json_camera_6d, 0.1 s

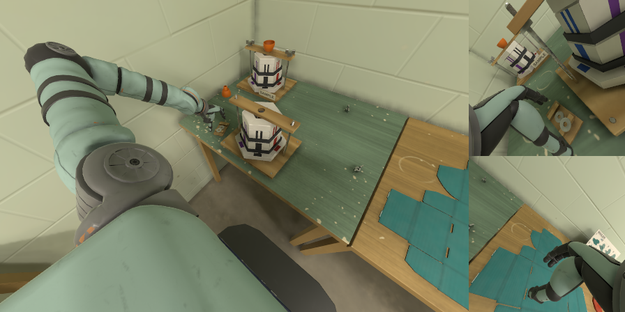R 508 128 304, 9 56 83, 88 -44 19, 50, tips 13 8 105, 18 71 105, 4 71 106. L -77 -152 712, 9 55 83, -59 70 -40, 81, tips 13 10 103, 18 -86 105, 3 -89 105. Base. Head 42 50. Camera 561, -10 -56 -83
{"right": {"position": [0.508, 0.128, 0.304], "rotation": [-0.468, -0.708, 0.529, 0.879, -0.436, 0.194], "gripper": 0.050, "thumb": [0.013, 0.008, 0.105], "index": [0.018, 0.071, 0.105], "middle": [0.004, 0.071, 0.106]}, "left": {"position": [-0.077, -0.152, 0.712], "rotation": [0.801, 0.452, -0.392, -0.591, 0.699, -0.402], "gripper": 0.081, "thumb": [0.013, 0.010, 0.103], "index": [0.018, -0.086, 0.105], "middle": [0.003, -0.089, 0.105]}, "base": [0.000, 0.000, 0.000], "head": [0.734, 0.869]}

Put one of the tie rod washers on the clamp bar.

{"right": {"position": [0.508, 0.128, 0.304], "rotation": [-0.468, -0.708, 0.529, 0.879, -0.436, 0.194], "gripper": 0.051, "thumb": [0.013, 0.008, 0.104], "index": [0.018, 0.071, 0.105], "middle": [0.004, 0.071, 0.106]}, "left": {"position": [-0.077, -0.149, 0.716], "rotation": [0.801, 0.452, -0.392, -0.591, 0.699, -0.401], "gripper": 0.081, "thumb": [0.013, 0.006, 0.104], "index": [0.018, -0.087, 0.105], "middle": [0.003, -0.088, 0.105]}, "base": [0.000, 0.000, 0.000], "head": [0.734, 0.869]}
